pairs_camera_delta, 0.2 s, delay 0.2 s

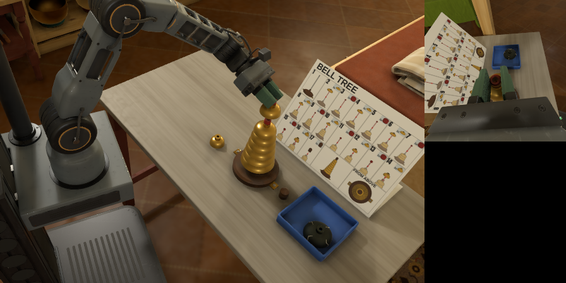R 162 -114 1051, 65 76 -4, -65 53 -55, 21. Base. Camera 1734, 8 -67 -74

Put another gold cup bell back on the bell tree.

position x=-1 y=+7 z=+7 grip=-9 | base forward=+0 left=+0 turn_left=+0.0
